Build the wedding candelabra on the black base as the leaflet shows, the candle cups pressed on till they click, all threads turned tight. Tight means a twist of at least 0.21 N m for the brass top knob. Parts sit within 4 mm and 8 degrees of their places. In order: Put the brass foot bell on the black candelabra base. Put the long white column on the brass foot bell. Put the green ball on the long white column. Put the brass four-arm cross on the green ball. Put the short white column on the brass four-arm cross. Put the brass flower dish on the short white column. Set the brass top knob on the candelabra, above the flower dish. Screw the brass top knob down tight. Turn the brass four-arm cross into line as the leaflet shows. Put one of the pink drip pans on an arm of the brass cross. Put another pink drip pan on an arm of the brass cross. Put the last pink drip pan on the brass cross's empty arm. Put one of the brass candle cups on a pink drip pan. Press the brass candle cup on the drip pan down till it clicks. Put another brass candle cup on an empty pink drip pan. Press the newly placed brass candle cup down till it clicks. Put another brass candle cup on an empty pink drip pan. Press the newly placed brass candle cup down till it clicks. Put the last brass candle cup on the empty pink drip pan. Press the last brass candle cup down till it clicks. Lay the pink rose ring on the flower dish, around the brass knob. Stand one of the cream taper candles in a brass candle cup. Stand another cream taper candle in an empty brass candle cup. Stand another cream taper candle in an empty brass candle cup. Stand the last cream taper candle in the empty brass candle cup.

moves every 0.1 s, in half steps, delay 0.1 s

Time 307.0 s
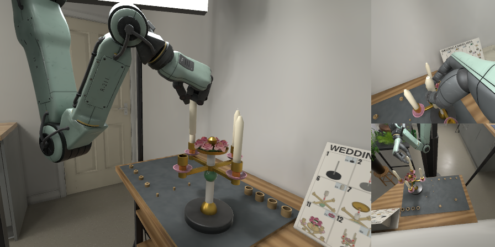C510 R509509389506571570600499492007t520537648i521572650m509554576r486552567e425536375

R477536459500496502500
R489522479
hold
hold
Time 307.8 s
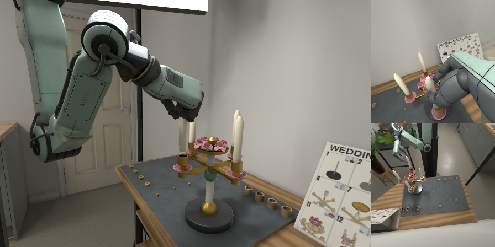C510 R503517379503571571600500495007t520537648i521572650m509554576r486552567e419536376

R501530496
R500530500
R500528500
R500526500
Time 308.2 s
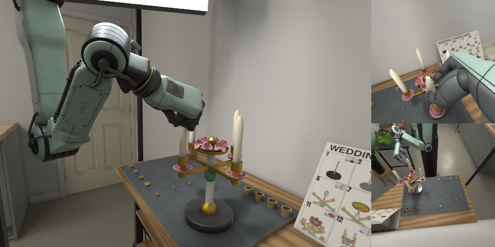C510 R503523378503571571600500495007t520537648i521572650m509554576r486552567e416537378

R500516500
hold
hold
Rt501505499i501495499
R500498500t499500500i500499500
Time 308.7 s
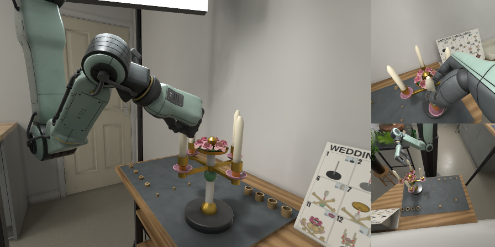C510 R503526378503571571600500495007t520537648i521572650m509554576r486552567e414537379

Rt500499500i500501500
hold
Rt501499500i500501500
Ri500501500
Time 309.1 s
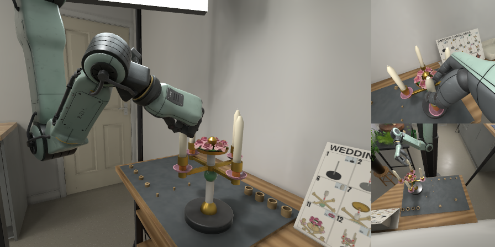C510 R503526378503571571600500495010t520535648i521574650m509554576r486552567e415537379

Rt500495500i499505500m500500501r500500501
Ri499507500m500501504r500498505
Rm500498508r500497508
Rt499500500m500496507r500497508
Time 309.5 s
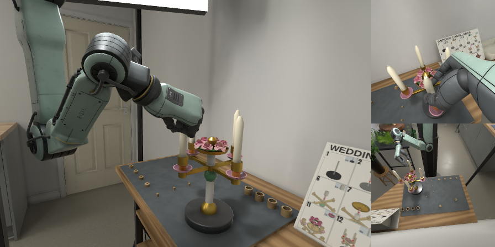C510 R503526378503571571600500495017t520531648i520579650m509555579r487550571e415537379

Rm499499507r500499506
Rm499500506r500500504
R500498500m499501504
R499480506m500500503r500500502
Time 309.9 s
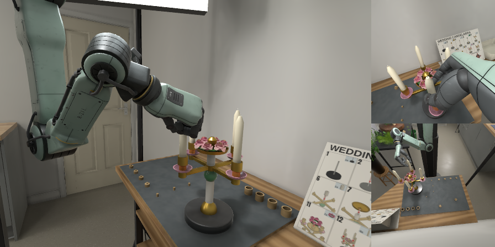C510 R503526378503571571600500495016t520532648i520581650m508552588r487548578e415537379

R500460512
R502442516
R502430516
R501424510501500496500
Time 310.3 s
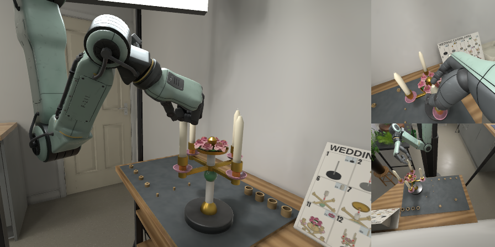C510 R503516381503571570600500495016t519532648i520581650m508552589r487548580e418537377

R500422502502500488500
R500418488505500477500
R499416478506498471500
R499430476507498473500
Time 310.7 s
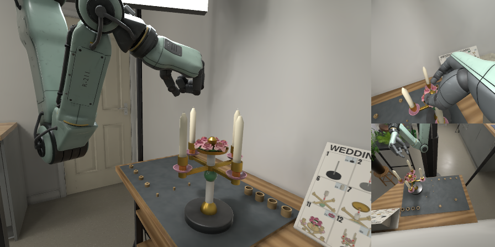C510 R504498380512569572599488495016t519532648i520581650m508552589r487548580e426535370

R502448482505500479500
R501472490502500488500
hold
hold
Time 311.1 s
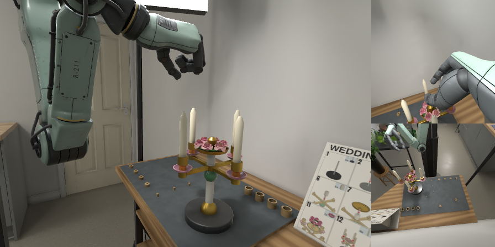C510 R504489377521565573597475495016t519532648i520581650m508552589r487548580e429534365

hold
hold
hold
hold
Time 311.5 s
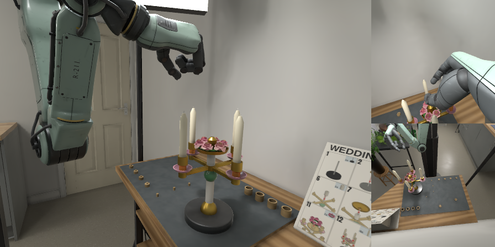C510 R504489377521565573597475495016t519532648i520581650m508552589r487548580e429534365

hold
hold
hold
hold
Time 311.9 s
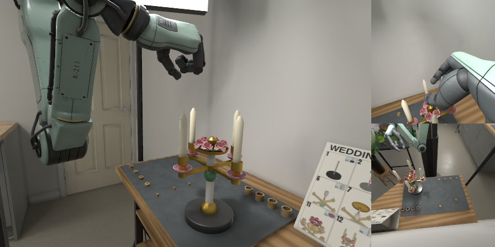C510 R504489377521565573597475495016t519532648i520581650m508552589r487548580e429534365

hold
hold
hold
hold
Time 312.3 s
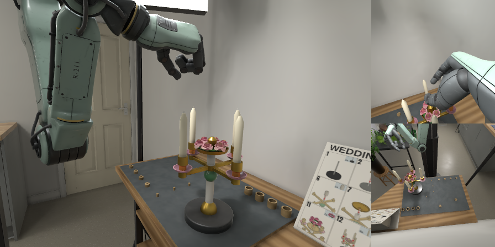C510 R504489377521565573597475495016t519532648i520581650m508552589r487548580e429534365

done
